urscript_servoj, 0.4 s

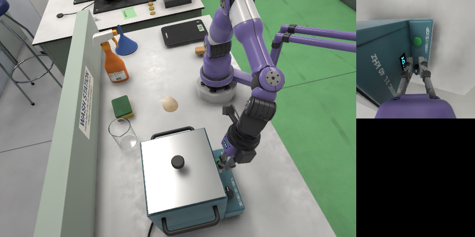R joints -45 26 94 29 52 154, 317 191 924, 25 -17 -95, -68 67 -30, 14. Camera 543 278 1454, -44 -42 -79, -56 82 -12
servoj([-0.7827, 0.4610, 1.6391, 0.5131, 0.9132, 2.6884])
rq_move(213)

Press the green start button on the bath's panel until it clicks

servoj([-0.7218, 0.4012, 1.7847, 0.4270, 0.8905, 2.7303])
rq_move(255)
